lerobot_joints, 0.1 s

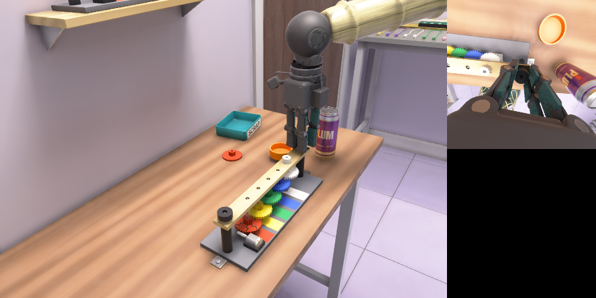R joints 132 37 59 107 -59 -79 -120, 681 -125 110, 0 0 -100, -3 -100 0, 22. Torso joints 398. Camera 294 456 488, 65 -57 -50, -69 -72 -6
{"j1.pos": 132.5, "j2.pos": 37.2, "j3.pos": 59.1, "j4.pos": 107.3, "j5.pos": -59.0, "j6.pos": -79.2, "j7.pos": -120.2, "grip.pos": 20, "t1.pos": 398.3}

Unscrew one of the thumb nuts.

{"j1.pos": 129.5, "j2.pos": 38.6, "j3.pos": 63.2, "j4.pos": 107.3, "j5.pos": -61.2, "j6.pos": -81.8, "j7.pos": -143.2, "grip.pos": 0, "t1.pos": 399.3}
